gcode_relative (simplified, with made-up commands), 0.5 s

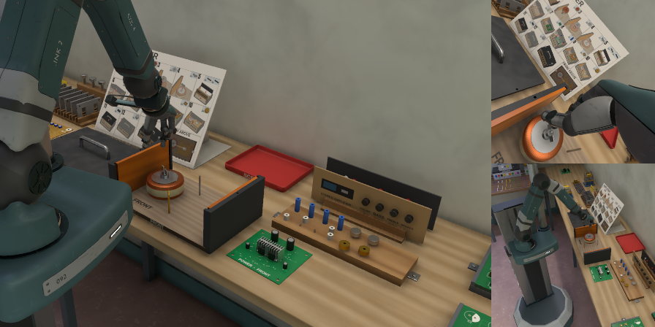R 3 514 152, 0 0 -100, -8 100 0, 6, tips 54 30 119, 21 60 126, 6 44 74. Base. Camera 597 -460 722, -31 82 -48, 92 38 5

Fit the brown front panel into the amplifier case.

G91 G1 X-0.1 Y0.0 Z0.0 A0.0 B0.0 C0.0 S6.0
M100 (base) 35.1 -0.2 -0.6
